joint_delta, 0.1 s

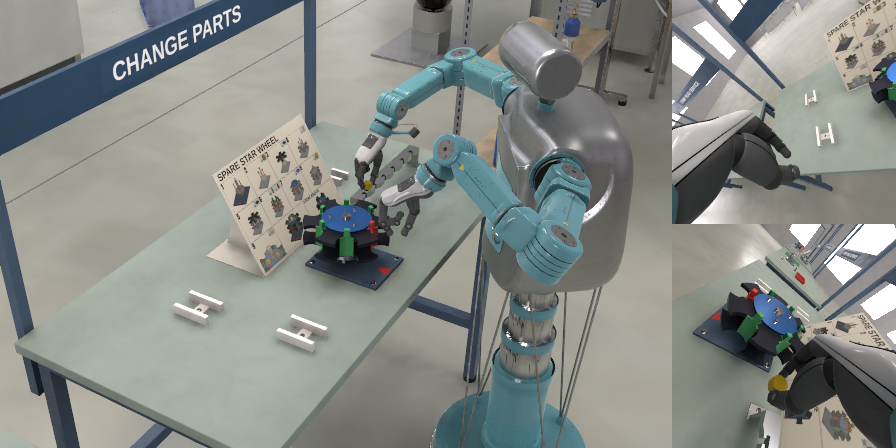R joints 79 71 -86 118 78 -46 4, 442 -252 145, 0 0 -100, 72 70 0, 10, tips 15 30 124, 15 66 125, 6 45 62. L joints 114 76 -81 132 81 -87 56, 402 299 347, 0 0 -100, -100 0 0, 6, tips 15 -32 124, 16 -62 125, 6 -44 74. Torso joints 373. Base. Camera 541 1841 1348, -1 -84 -54, -100 0 1

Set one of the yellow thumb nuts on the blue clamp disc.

R549487544448662422321490t502523492i503478493m500500500 L500500500500500500500501t500500500i500500500m500500499
